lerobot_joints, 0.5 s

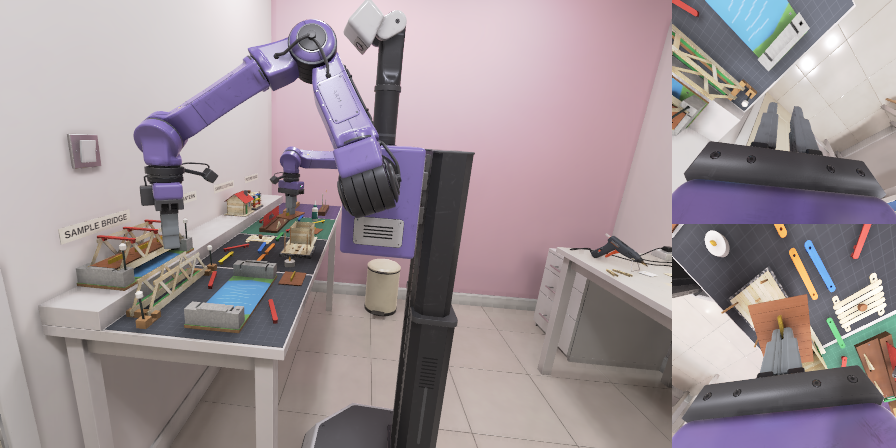R joints 156 89 25 122 55 110 -73, 400 -381 164, 0 0 -100, 94 -34 0, 3. L joints 158 -17 -14 110 42 -64 34, 468 274 232, -1 1 -100, -63 77 1, 21. Torso joints 753. Base. Camera 48 855 449, 13 -96 -25, -99 -14 5
{"right_j1.pos": 156.3, "right_j2.pos": 89.2, "right_j3.pos": 24.6, "right_j4.pos": 122.3, "right_j5.pos": 55.5, "right_j6.pos": 109.9, "right_j7.pos": -73.1, "right_grip.pos": 3, "left_j1.pos": 158.2, "left_j2.pos": -16.7, "left_j3.pos": -14.3, "left_j4.pos": 110.3, "left_j5.pos": 42.2, "left_j6.pos": -63.6, "left_j7.pos": 33.6, "left_grip.pos": 22, "t1.pos": 752.6, "forward.pos": 0.0, "left.pos": 0.0, "turn_left.pos": 0.0}

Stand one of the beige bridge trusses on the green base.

{"right_j1.pos": 156.4, "right_j2.pos": 89.2, "right_j3.pos": 24.7, "right_j4.pos": 122.3, "right_j5.pos": 55.6, "right_j6.pos": 110.0, "right_j7.pos": -73.1, "right_grip.pos": 0, "left_j1.pos": 146.0, "left_j2.pos": -17.4, "left_j3.pos": 0.5, "left_j4.pos": 94.3, "left_j5.pos": 34.1, "left_j6.pos": -60.7, "left_j7.pos": 80.9, "left_grip.pos": 22, "t1.pos": 752.1, "forward.pos": 0.0, "left.pos": 0.0, "turn_left.pos": 0.0}
